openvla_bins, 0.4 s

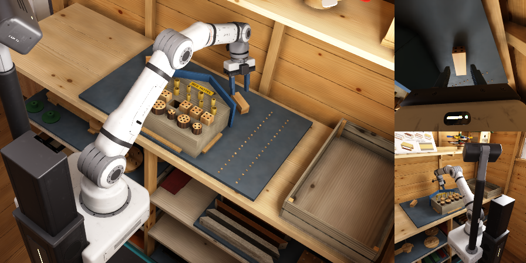R 161 -158 1695, 5 87 48, 90 -25 35, 49. Base. Camera 2049, 9 -70 -71

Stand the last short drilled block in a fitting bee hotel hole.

124 120 134 80 140 110 114 128 128 128
